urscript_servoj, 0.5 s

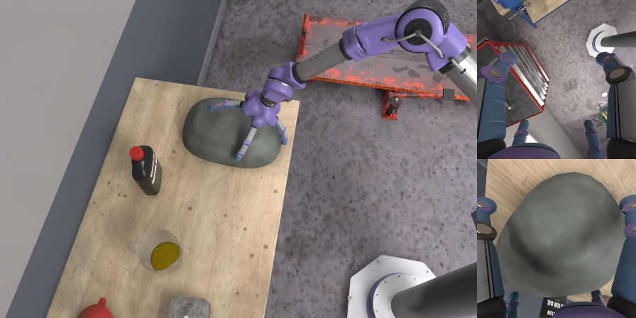R joints -50 135 82 -41 28 92, 669 -590 964, 39 -2 -92, 34 93 12, 195, tips 0 -136 162, 140 0 161, 0 131 167, -140 0 161. L joints 1 131 71 -98 130 -151, 432 662 1404, 0 0 -100, 0 -100 0, 195, tips 0 110 179, 110 0 179, 0 -110 179, -110 0 179. Camera 707 98 2187, 0 -42 -91, -99 10 -5
servoj([-0.8643, 2.3613, 1.4253, -0.7167, 0.4804, 1.6097]) # right
rq_move(0) # right
set_thumb([0.000, -0.136, 0.162]) # right
set_index([0.140, 0.000, 0.161]) # right
set_middle([0.000, 0.131, 0.167]) # right
set_ring([-0.140, 0.000, 0.161]) # right
servoj([0.0180, 2.2805, 1.2418, -1.7083, 2.2614, -2.6408]) # left
rq_move(0) # left
set_thumb([0.000, 0.110, 0.179]) # left
set_index([0.110, 0.000, 0.179]) # left
set_middle([0.000, -0.110, 0.179]) # left
set_ring([-0.110, 0.000, 0.179]) # left

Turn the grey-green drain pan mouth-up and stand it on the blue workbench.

servoj([-0.8658, 2.3627, 1.4238, -0.7138, 0.4806, 1.6079]) # right
rq_move(10) # right
set_thumb([0.000, -0.088, 0.187]) # right
set_index([0.140, 0.000, 0.160]) # right
set_middle([0.000, 0.098, 0.181]) # right
set_ring([-0.140, 0.000, 0.160]) # right
servoj([0.0162, 2.2815, 1.2409, -1.7065, 2.2604, -2.6405]) # left
